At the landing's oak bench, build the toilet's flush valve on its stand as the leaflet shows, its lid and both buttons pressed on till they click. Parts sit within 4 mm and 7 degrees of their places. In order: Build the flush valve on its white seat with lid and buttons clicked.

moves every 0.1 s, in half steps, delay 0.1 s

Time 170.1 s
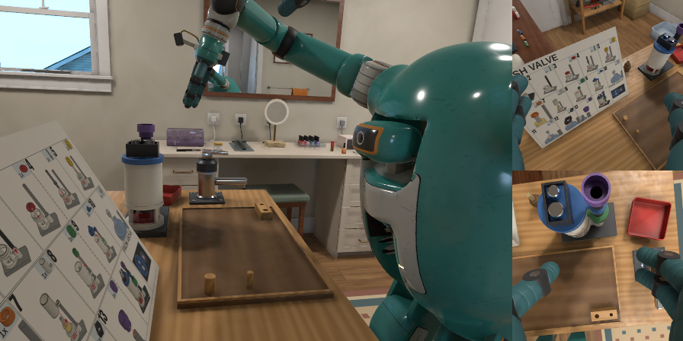C513 R461510461466594495488501599075t500454645i512545646m488545647e517469528 L500478342424556531540504592126t500575645i512426647m488426647e589485279

hold
hold
hold
hold
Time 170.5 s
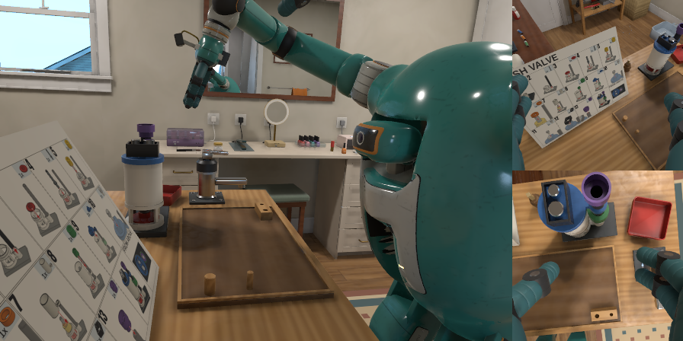C513 R461510461466594495488501599075t500454645i512545646m488545647e517469528 L500478342424556531540504592126t500575645i512426647m488426647e589485279

hold
hold
hold
hold
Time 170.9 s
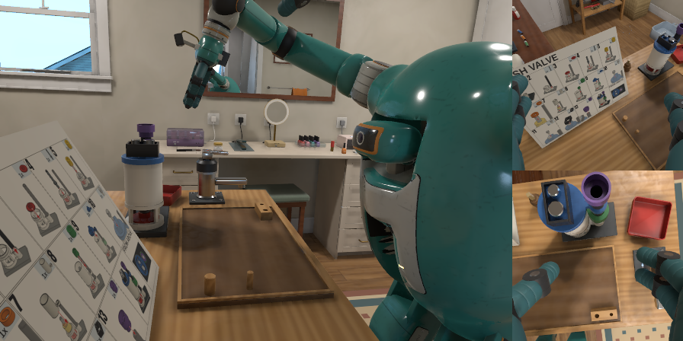C513 R461510461466594495488501599075t500454645i512545646m488545647e517469527 L500478342424556531540504592126t500575645i512426647m488426647e589485279

done
